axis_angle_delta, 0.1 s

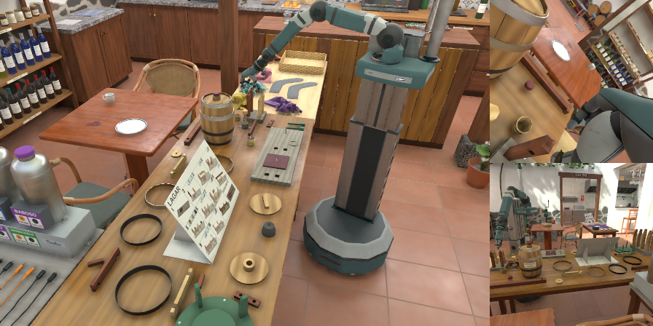R 143 -699 217, -16 -6 -98, 33 -94 0, 25, tips 15 19 124, 15 74 125, 6 44 74. Base. Camera 1783 376 1049, -68 -46 -57, -56 83 0

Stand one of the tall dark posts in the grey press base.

position: 0.1 0.0 -0.2; rotation: -1.00 -0.07 0.04 0.1; gripper: 2.4; thumb: 0.1 0.0 0.0; index: 0.0 0.1 0.0; middle: 0.0 0.0 0.0
base: 0.0 0.0 0.0
